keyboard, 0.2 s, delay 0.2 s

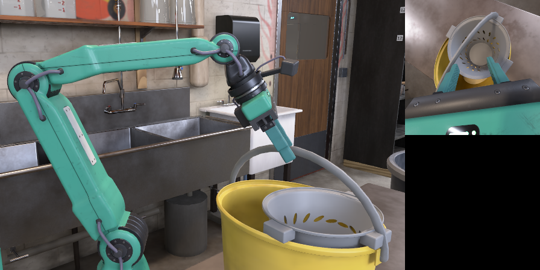R 158 185 695, 55 83 1, -13 10 -99, 59. Camera 591, 0 22 97, 100 0 0

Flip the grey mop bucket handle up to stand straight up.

> a9 r26 w1 l3 z51
